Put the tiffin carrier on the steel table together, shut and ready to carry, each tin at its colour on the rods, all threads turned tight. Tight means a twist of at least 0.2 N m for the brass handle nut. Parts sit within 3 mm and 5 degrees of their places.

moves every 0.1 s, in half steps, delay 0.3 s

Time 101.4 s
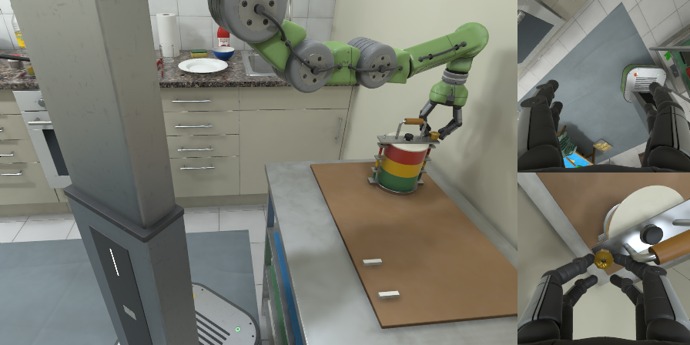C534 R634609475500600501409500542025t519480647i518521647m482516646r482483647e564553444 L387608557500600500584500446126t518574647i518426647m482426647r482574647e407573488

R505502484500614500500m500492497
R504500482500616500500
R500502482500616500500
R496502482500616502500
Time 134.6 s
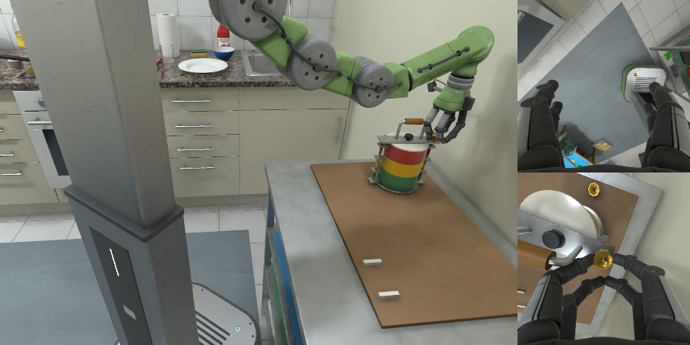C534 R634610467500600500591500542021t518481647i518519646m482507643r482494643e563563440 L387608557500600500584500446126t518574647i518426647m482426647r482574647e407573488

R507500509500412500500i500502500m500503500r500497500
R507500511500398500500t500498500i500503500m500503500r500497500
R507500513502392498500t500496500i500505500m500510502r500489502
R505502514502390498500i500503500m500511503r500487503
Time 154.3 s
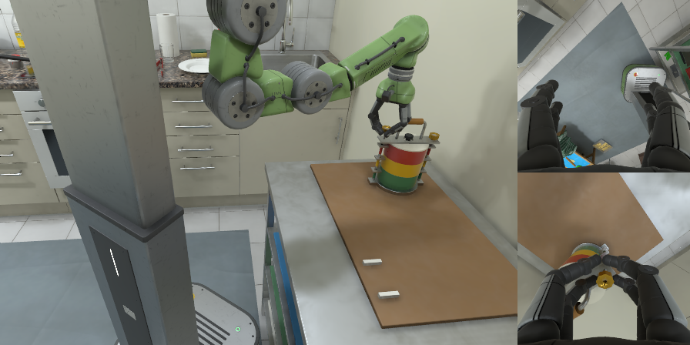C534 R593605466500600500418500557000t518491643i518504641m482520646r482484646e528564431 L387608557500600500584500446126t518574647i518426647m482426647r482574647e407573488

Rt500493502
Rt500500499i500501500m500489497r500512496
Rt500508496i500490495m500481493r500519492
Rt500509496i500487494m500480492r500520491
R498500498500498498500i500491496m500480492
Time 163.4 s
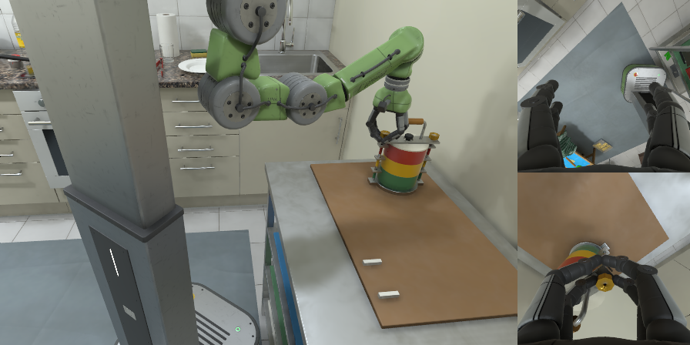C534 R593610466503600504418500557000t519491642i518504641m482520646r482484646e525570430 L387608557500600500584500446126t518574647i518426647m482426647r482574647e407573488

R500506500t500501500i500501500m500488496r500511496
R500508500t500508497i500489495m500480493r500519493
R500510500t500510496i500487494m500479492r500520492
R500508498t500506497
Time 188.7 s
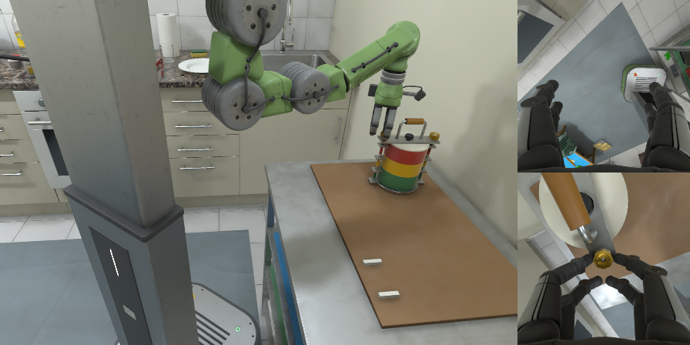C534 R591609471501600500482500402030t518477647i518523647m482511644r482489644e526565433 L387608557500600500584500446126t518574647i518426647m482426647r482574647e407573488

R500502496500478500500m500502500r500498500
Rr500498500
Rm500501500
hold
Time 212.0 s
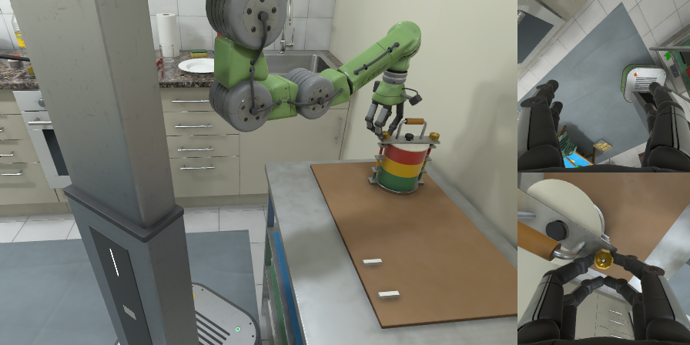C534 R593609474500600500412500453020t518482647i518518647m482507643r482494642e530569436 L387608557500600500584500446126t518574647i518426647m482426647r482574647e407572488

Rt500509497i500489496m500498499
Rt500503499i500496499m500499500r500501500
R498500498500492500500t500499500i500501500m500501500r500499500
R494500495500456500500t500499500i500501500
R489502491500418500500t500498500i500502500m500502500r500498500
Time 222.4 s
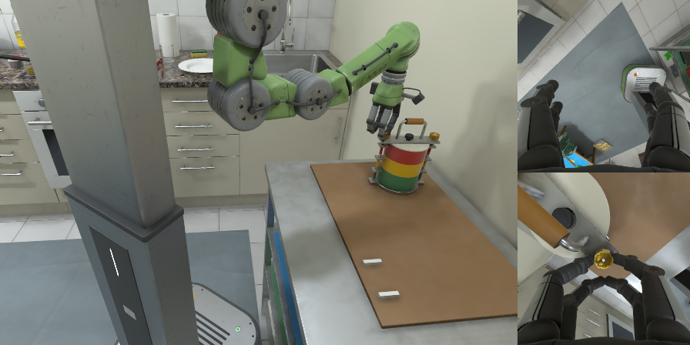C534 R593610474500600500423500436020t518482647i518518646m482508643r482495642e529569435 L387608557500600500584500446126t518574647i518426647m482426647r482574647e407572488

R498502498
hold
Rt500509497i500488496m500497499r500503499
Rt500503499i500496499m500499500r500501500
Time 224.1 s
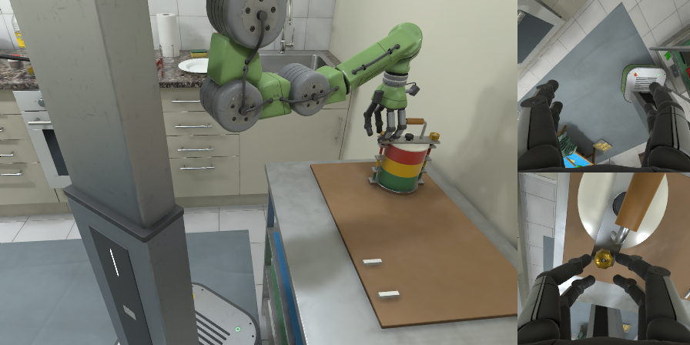C534 R591610468500600500545500411033t518475646i518525646m482522646r482478646e526566432 L387608557500600500584500446126t518574647i518426647m482426647r482574647e407572488

Rt500502500i500498500m500497500r500503500
Rt500508500i500495500m500495500r500505500
Rt500504500
R498502498500502500500t500504500i500495500m500495500r500505500
Rt500499500i500495500m500495500r500505500
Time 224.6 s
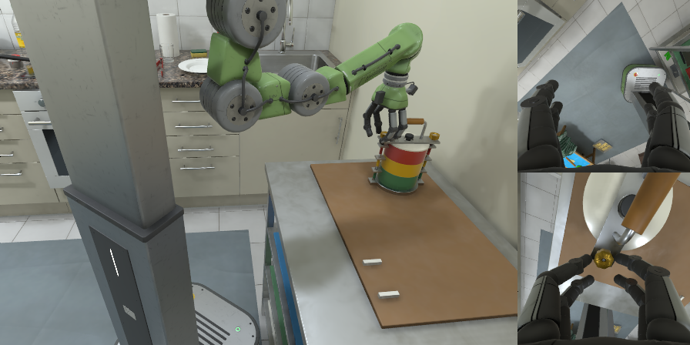C534 R592609468500600500549500413031t518477646i518523646m482522646r482478647e526566431 L387608557500600500584500446126t518574647i518426647m482426647r482574647e407572488

R498502500500502500500t500503499i500497499m500497499r500503499
R498502500500508500500t500507498i500492497m500493497r500507497
R497502506500542500500t500511497i500486495m500489495r500512495
R495502512500580500500t500510497i500486495m500489496
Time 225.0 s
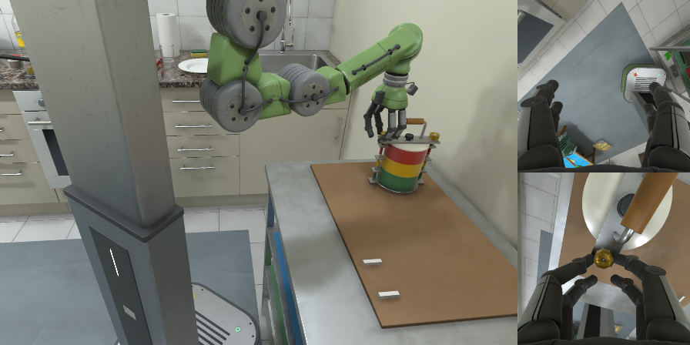C534 R591609468500600500548500412023t518480647i518519647m482516646r482484647e526566431 L387608557500600500584500446126t518574647i518426647m482426647r482574647e407572488

R497502514500604500500t500511496i500485495m500492497r500508497
R501502516500614500500
R505502516500618500500e511506511
R507502515500618500500e509498509
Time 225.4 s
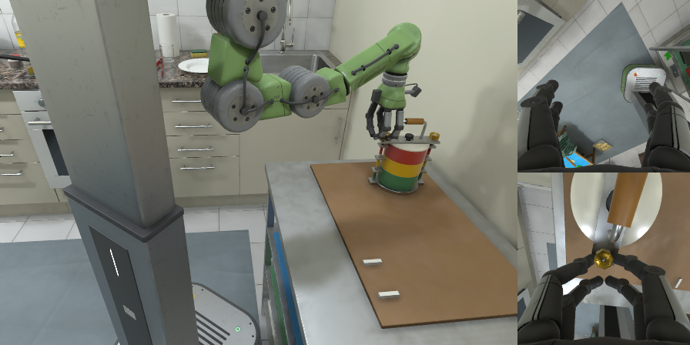C534 R591610470500600500510500401021t518482646i518519646m482507642r482493642e527569433 L387608557500600500584500446126t518574647i518426647m482426647r482574647e407572488

R509502511500614500500e509496509
R509502507500598500500e509498507
R506502503500560500500
R500502500500524500500
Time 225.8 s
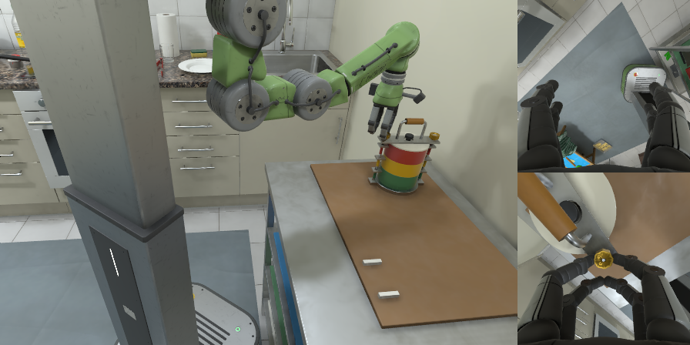C534 R592610473500600500432500427020t518482646i518518646m482507642r482494642e529569435 L387608557500600500584500446126t518574647i518426647m482426647r482574647e407572488

R498502498
R498502498
Rt501508497i500489496m500497499r500503499
Rt500503499i500496499m500499500r500501500
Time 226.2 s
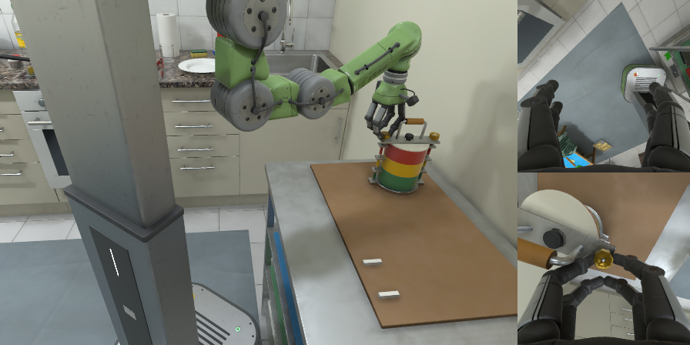C534 R594610474500600500410500457020t518482646i518518646m482507642r482494642e530569436 L387608557500600500584500446126t518574647i518426647m482426647r482574647e407572488

R496500498500492500500t500499500i500501500m500501500r500499500
R493500493500458500500t500499500m500501500r500499500
R489500491502420500500t500499500i500502500m500502500r500498500
R487502487502394500500t500498500i500502500m500503500r500497500
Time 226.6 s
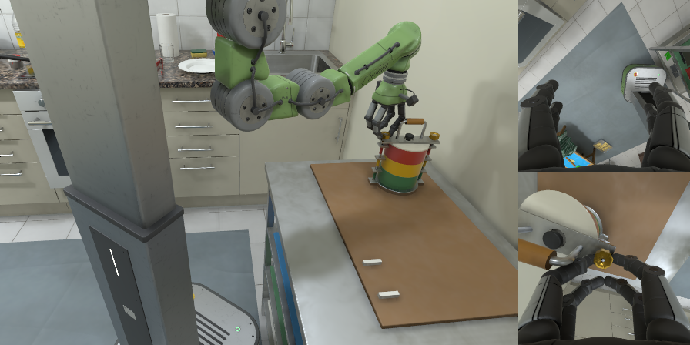C534 R593610474500600500410500456022t518481646i518518646m482507643r482493643e530569436 L387608557500600500584500446126t518574647i518426647m482426647r482574647e407572488

R490500483500384500500t500496500i500505500m500508501r500492501
R494500481500382500500t500495500i500505500m500511503r500489503e487484489
R498500480500382500500t500498500i500502500m500511503r500489503e493496491
R502502482500390500500m500509503r500491503e497506494
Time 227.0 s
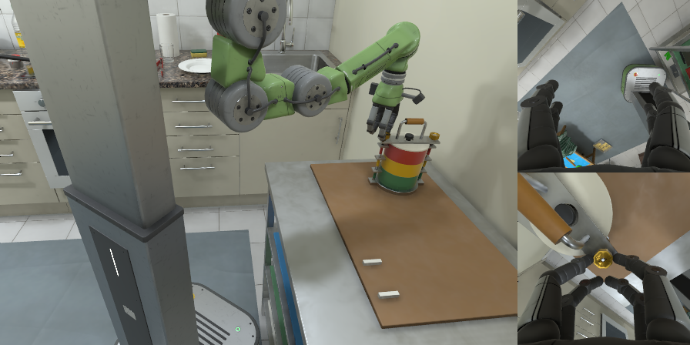C534 R591610472500600500451500413027t518478647i518521647m482509643r482491643e528567434 L387608557500600500584500446126t518574647i518426647m482426647r482574647e407572488

R503502484500402500500e499500494
R501502490500440500500t500501500e498496496
R500502496500478500500m500502500r500498500
hold
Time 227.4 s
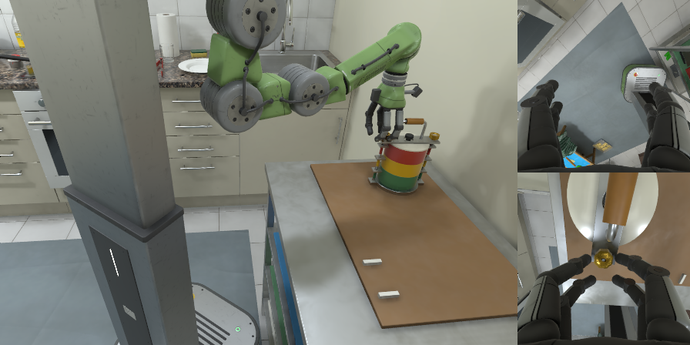C534 R591609468500600500539500408033t518475647i518524647m482522646r482478646e526566432 L387608557500600500584500446126t518574647i518426647m482426647r482574647e407572488

hold
Rt500503500i500497500m500497500r500503500
R498500498t500505500i500495500m500495500r500505500
Rt500505500i500495500
R500500498500502500500t500505500i500495500m500495500r500505500
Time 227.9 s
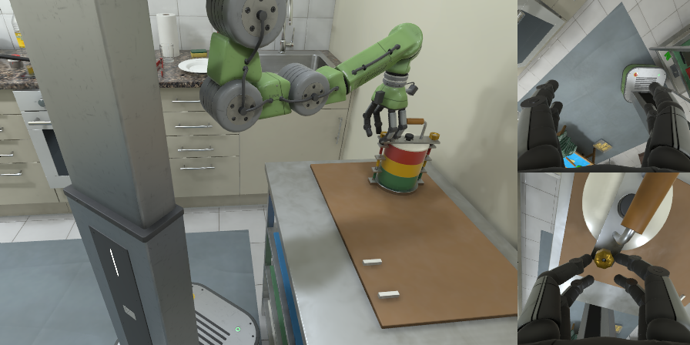C534 R591610468500600500548500412032t518476647i518524647m482524646r482476646e526565432 L387608557500600500584500446126t518574647i518426647m482426647r482574647e407572488

R500502500t500505500i500499500m500495500r500505500
R498502500500508500500t500503499i500496499m500497499r500503499
R498502504500542500500t500506497i500490496m500493497r500507497
R497504510500580500500t500509496i500484494m500489495r500512495
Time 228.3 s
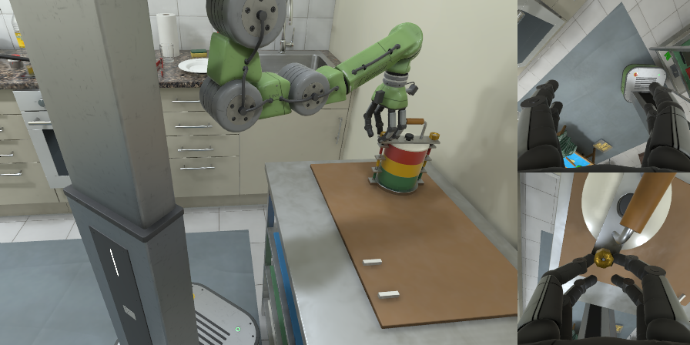C534 R591609468500600500547500412023t518481647i518520647m482518646r482482647e526565432 L387608557500600500584500446126t518574647i518426647m482426647r482574647e407572488

R499504514500604498500t500510496m500489496
R501502516500614500500t501511496i500485495m500492497r500508497
R505502516500618500500m500496499e511506511
R509502515500618500500e511498511
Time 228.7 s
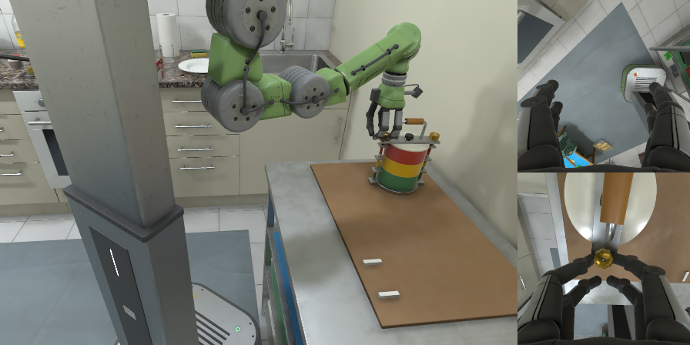C534 R591610470500600500509500400021t518482646i518519646m482509643r482491643e526567432 L387608557500600500584500446126t518574647i518426647m482426647r482574647e407572488

R511502511500610500500t500511496i500485495e511496509
R511502507500598500500e509500507
R506502503500560500500e506502505
R502502500500522500500
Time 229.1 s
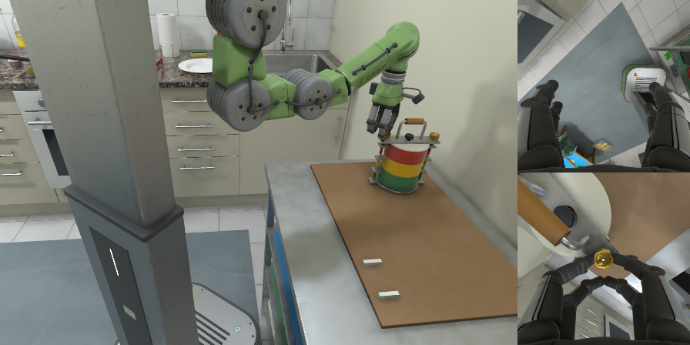C534 R592610474500600500425500434020t518482646i518518646m482507643r482494642e529569435 L387608557500600500584500446126t518574647i518426647m482426647r482574647e407572488

hold
hold
R498500498t500509497i500489496m500498499r500502499
R498500496502492500500t500503499i500496499m500499500r500501500
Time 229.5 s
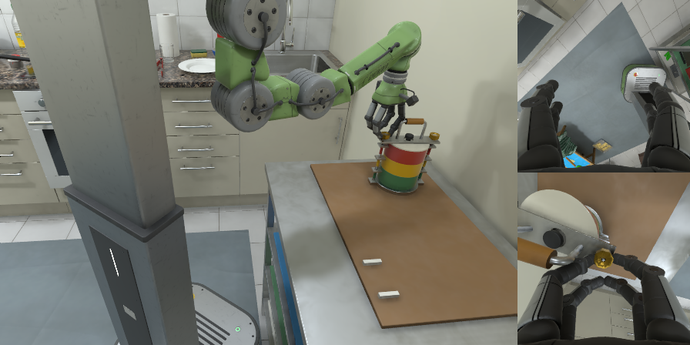C534 R594610474500600500410500457020t518482646i518518646m482507643r482494642e530569436 L387608557500600500584500446126t518574647i518426647m482426647r482574647e407572488

R495500493502458500500t500499500i500501500m500501500r500499500
R489500489500422500500t500499500i500501500r500499500
R487500485500396500500t500498500i500501500m500502500r500498500
R490502483500386500500t500498500i500502500m500503500r500497500
R492502483500382500500t500496500i500505500m500508501r500492501e487486489
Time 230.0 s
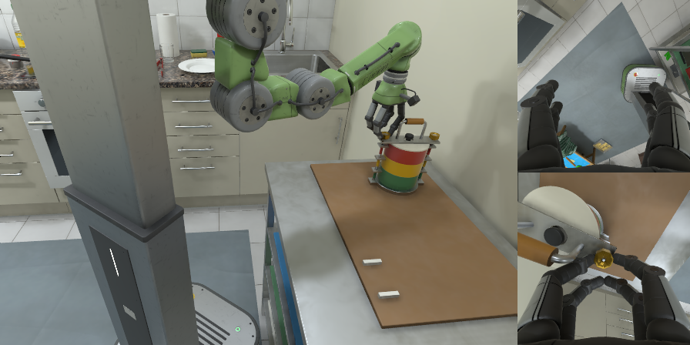C534 R593610474500600500416500446022t518481647i518520647m482507643r482493643e530569435 L387608557500600500584500446126t518574647i518426647m482426647r482574647e407572488

R496502482500382500500i500504500m500511503r500489503e491498491
R500500482500388500500t500498500i500502500m500511503r500489503e495500491
R503502484500402500500m500509503r500491503e499500494
R503502490500440500500e500500496
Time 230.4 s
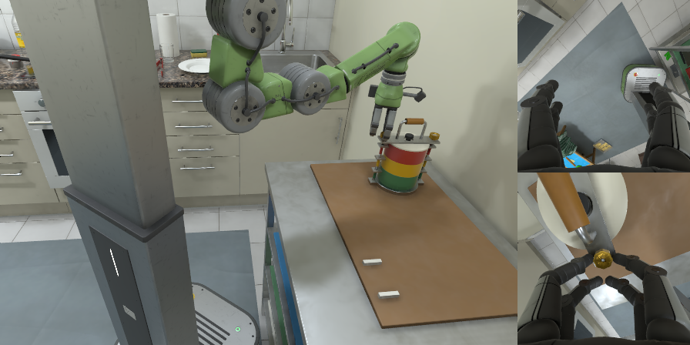C534 R591610471500600500481500402028t518478647i518522647m482511643r482489643e527565433 L387608557500600500584500446126t518574647i518426647m482426647r482574647e407572488

R500502496500478500500
Rm500502500r500498500
hold
Rt500503500i500497500m500497500r500503500
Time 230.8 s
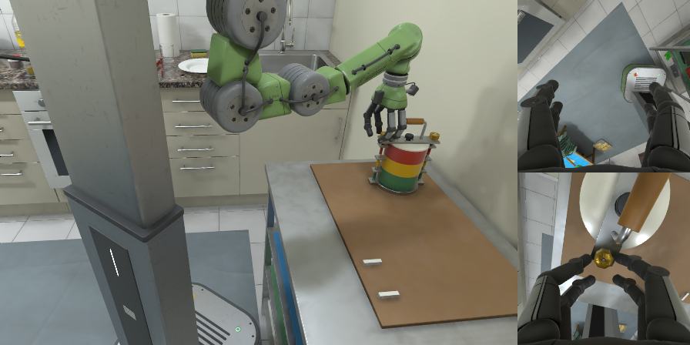C534 R591609468500600500547500412033t518476647i518524647m482522647r482478646e526566432 L387608557500600500584500446126t518574647i518426647m482426647r482574647e407572488

Rt500506500i500495500m500495500r500505500
Ri500495500
R500502498500502500500t500506500i500495500m500495500r500505500
Rt500502500i500499500m500498500r500502500
Rt500504498i500493498m500495498r500505498
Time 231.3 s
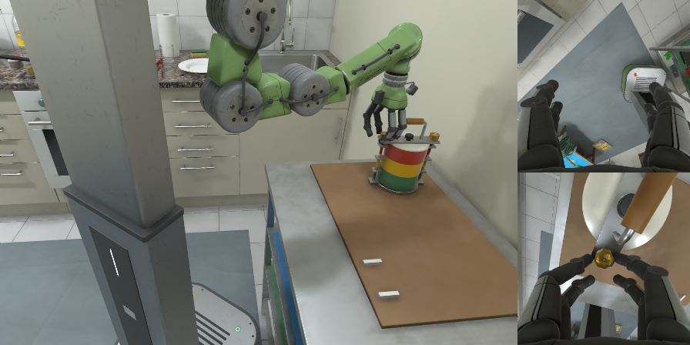C534 R591609468500600500547500412028t518478647i518522647m482521647r482479647e526566432 L387608557500600500584500446126t518574647i518426647m482426647r482574647e407572488

R498502500500508500500t500508496i500488495m500490496r500510496
R498502504500542500500t500511496i500484494m500487495r500513495
R497502510500578500500
R499502516500602498500t500511496m500494498
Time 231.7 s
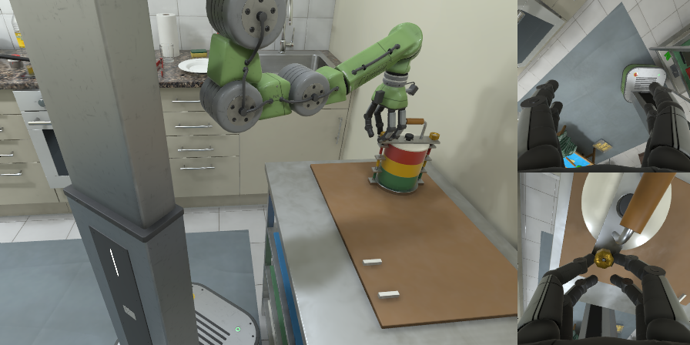C534 R591609468500600500547500412023t518481647i518520647m482517646r482483646e526566432 L387608557500600500584500446126t518574647i518426647m482426647r482574647e407572488

R501502516500614498500
R505502516500618500500i500485495e509504511
R509502515502620500500e509494509
R509502511502612500500e509494509
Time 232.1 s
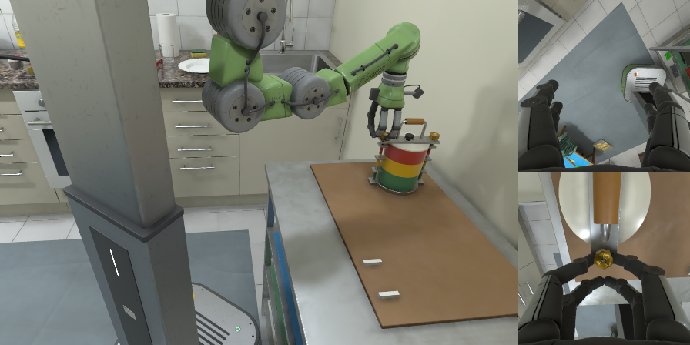C534 R591610471501600500489500401020t518482646i518519646m482507642r482493642e527570434 L387608557500600500584500446126t518574647i518426647m482426647r482574647e407572488

R509502507500596500500e509500509
R506502503500558500500
R502502500500522500500
hold
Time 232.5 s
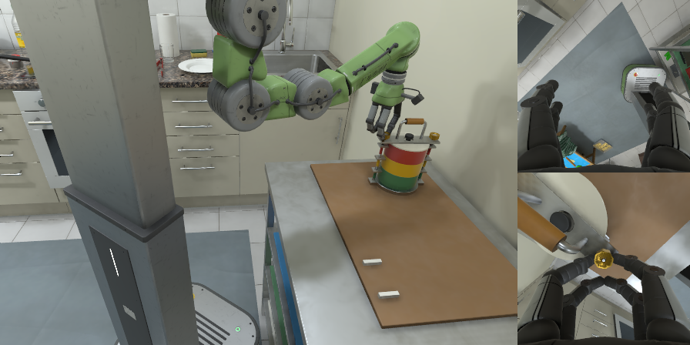C534 R593610474500600500419500442020t518482646i518518646m482506642r482493642e530569435 L387608557500600500584500446126t518574647i518426647m482426647r482574647e407572488

hold
R498500498t500508497i500489496m500498499r500502499
R498500498500492500500t500503499i500496499m500499500r500501500
R492500495500458500500t500499500i500501500m500501500r500499500
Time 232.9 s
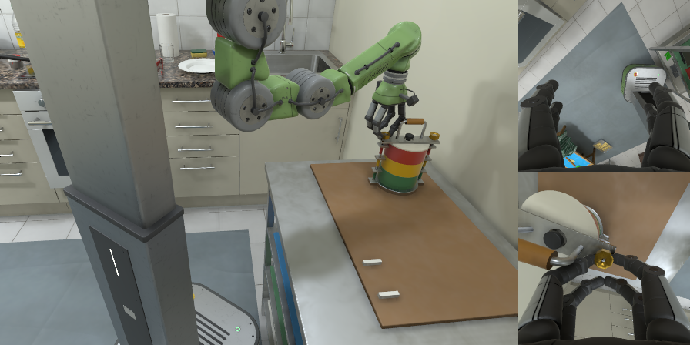C534 R594610474500600500410500457020t518482646i518518646m482506642r482493642e530569436 L387608557500600500584500446126t518574647i518426647m482426647r482574647e407572488

R489500491500422500500t500499500i500501500
R487500485500396500500t500498500i500502500m500502500r500498500
R490500483500384500500t500498500i500502500m500503500r500497500
R494502481500382500500t500496500i500504500m500508501r500492501e487486487
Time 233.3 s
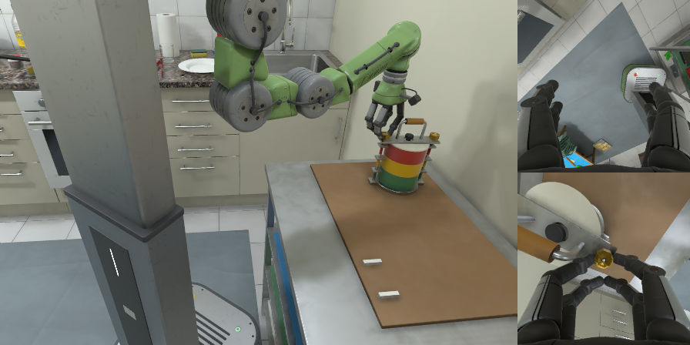C534 R593610473500600500426500432024t518480647i518520647m482507643r482492643e529568435 L387608557500600500584500446126t518574647i518426647m482426647r482574647e407572488

R496502482500382500500t500496500i500503500m500511503r500489503e493498489
R500502482500388500500t500498500i500502500m500511503r500489503e497502492
R503502484500402500500m500509503r500491503e501500494
R503502490500442500500e500496496
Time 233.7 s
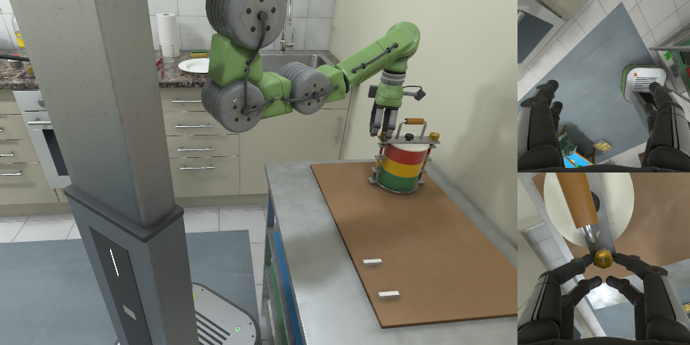C534 R591609470501600500492500400030t518477647i518523647m482512643r482488643e526565433 L387608557500600500584500446126t518574647i518426647m482426647r482574647e407572488

R500502496500478500500
Rm500502500r500498500
Rr500499500
Rt500503500i500497500m500497500r500503500
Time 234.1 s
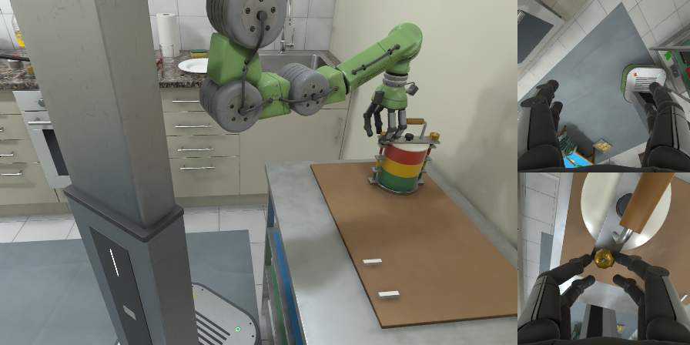C534 R592610468501600500548500412032t518476647i518524647m482522647r482477646e526565431 L387608557500600500584500446126t518574647i518426647m482426647r482574647e407572488

R500500498500502500500t500505500i500495500m500495500r500504500
Rt500505500i500495500r500504500
R498500498500502500500t500505500i500494500m500495500r500505500
Rt500505500i500494500m500496500
R498502500500502500500t500501499i500498499m500499500r500501500
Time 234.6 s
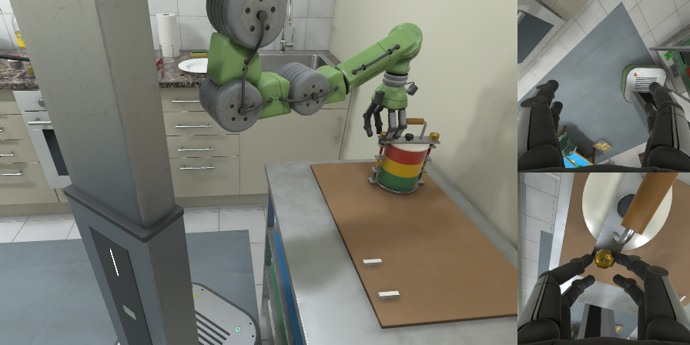C534 R592609468500600500547500412026t518479647i518521647m482520647r482479646e526565431 L387608557500600500584500446126t518574647i518426647m482426647r482574647e407572488

R498502500500508500500t500505498i500492497m500495498r500505498
R498502504500540500500t500509496i500486494m500490496r500510496
R497502510500578500500t500511496i500483494m500487495r500513495
R497502514500604500500i500484494r500509496
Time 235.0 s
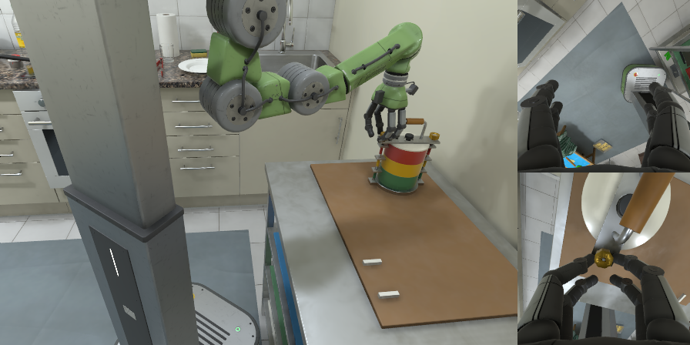C534 R591609468500600500546500411023t518481647i518520647m482517646r482483646e526565432 L387608557500600500584500446126t518574647i518426647m482426647r482574647e407572488

R501502516500614500500t501512496r500505498
R505502516500618500500e511510511
R507502515500618500500e509500511
R509502511500612500500e509496509
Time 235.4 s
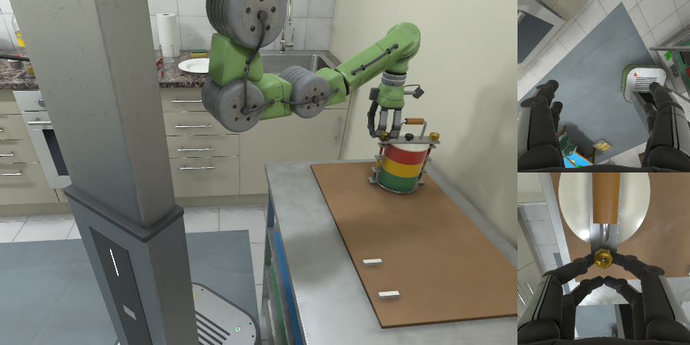C534 R591609470500600500499500400021t518481646i518518646m482506642r482493642e527568433 L387608557500600500584500446126t518574647i518426647m482426647r482574647e407572488

R511502509500598500500e511502507
R506502505502560500500
hold
hold
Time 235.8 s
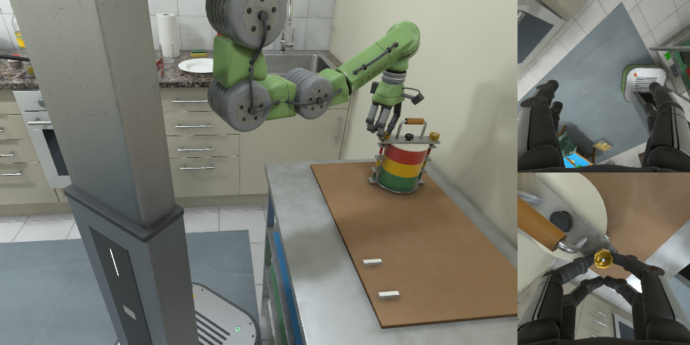C534 R593610474500600500424500435020t519482647i518518646m482506642r482493642e529569435 L387608557500600500584500446126t518574647i518426647m482426647r482574647e407572488

R498502498
Rt500509497i500488496m500498499r500502499
Rt500503499i500496499m500499500r500501500
R498500498500492500500t500499500i500501500m500501500r500499500
R495500493500456500500t500499500i500501500
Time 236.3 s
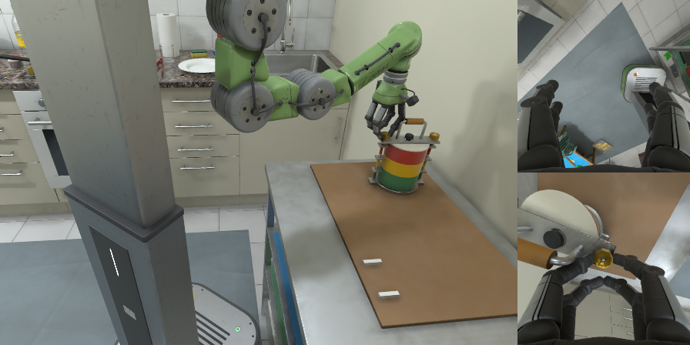C534 R594610474500600500410500456020t519482647i518518646m482506642r482493642e530570436 L387608557500600500584500446126t518574647i518426647m482426647r482574647e407572488

R489500489500418500500t500498500i500502500m500502500r500498500
R487500487500394500500t500498500i500502500m500503500r500497500
R490500483500384498500t500495500i500505500m500508501r500492501
R494502481500382498500m500512503r500489503e487486489
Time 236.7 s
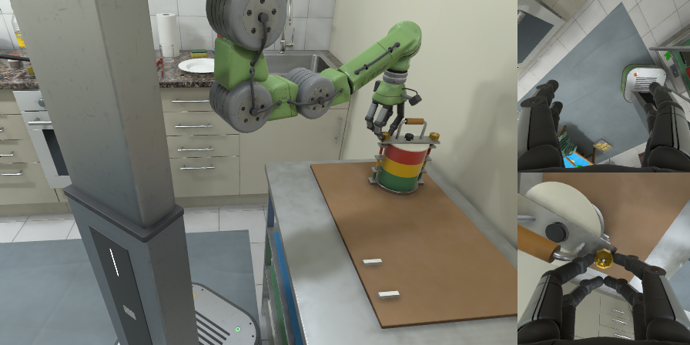C534 R593609474500600500421500438024t519480647i518520647m482507643r482492642e530569435 L387608557500600500584500446126t518574647i518426647m482426647r482574647e407572488

R498502480500382500500t500498500i500502500m500512503r500489503e493496491
R502502482500386500500m500509503r500492503e499504494 Le500496500
R503502484500400500500r500495502e498500496
R501502490500438500500m500503501r500497501e500496498
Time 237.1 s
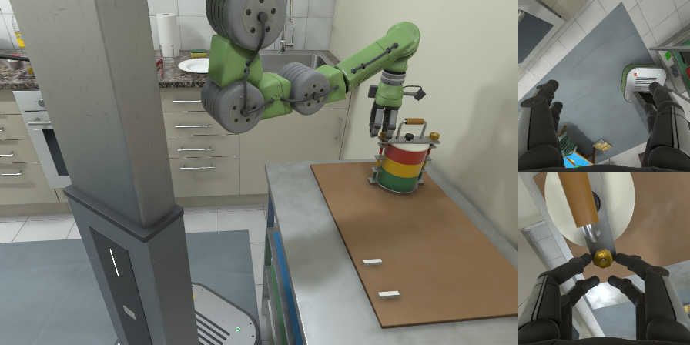C534 R591609470501600500494500400033t519475647i518525647m482516644r482483644e526565433 L387608557500600500584500446126t518574647i518426647m482426647r482574647e407572488

R500502496500476500500
hold
Rm500501500
hold
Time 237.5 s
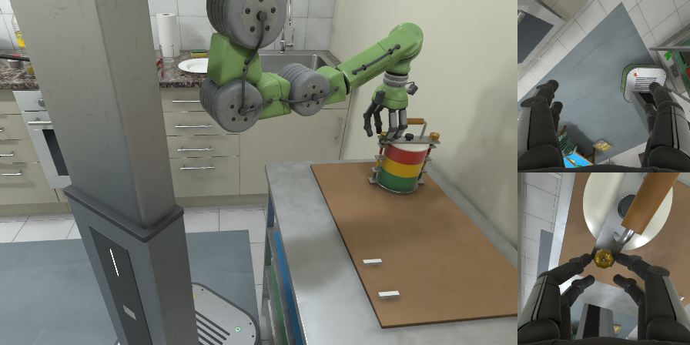C534 R592609468500600500551500414033t519476647i518525647m482523647r482477647e526566431 L387608557500600500584500446126t518574647i518426647m482426647r482574647e407572488

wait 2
Rt500507500i500494500m500494500r500506500
Rt500512500i500488500m500489500r500511500
R498502498498502500500t500505498i500493498m500494498r500506498
Rt500512495i500481493m500482493r500518493
R498502498500502500500t499521489i500469483m500472485r500528485
